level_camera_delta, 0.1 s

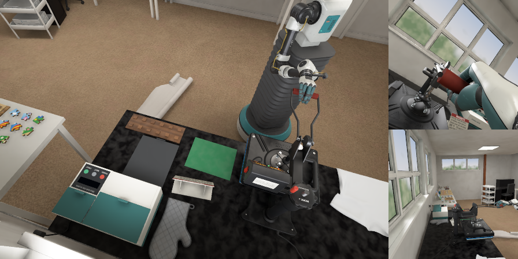R 608 756 709, -22 64 -73, -20 -76 -61, 0, tips 17 47 121, 20 55 127, 6 46 123, -11 44 119, -27 88 110. Base. Camera 1124, 4 83 56, 100 -4 0

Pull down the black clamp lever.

R501507503499500501500t503522488i499476489m499496498r500500500l500501500 B500500500
